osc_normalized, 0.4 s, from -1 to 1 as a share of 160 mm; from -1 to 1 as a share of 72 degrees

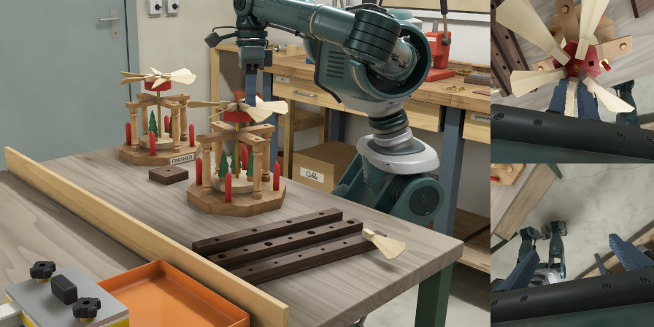R 304 -325 360, 0 0 -100, 0 -100 0, 110. L 384 260 222, 2 9 -100, -10 -99 -9, 17. Base. Camera 607 1489 500, -16 -93 -32, -99 17 1

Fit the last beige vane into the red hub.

[0.000, 0.000, 0.000, 0.000, 0.000, 0.000, -1.00, 0.001, 0.006, 0.112, 0.000, 0.000, 0.000, 0.69, 0.000, 0.000, 0.000]
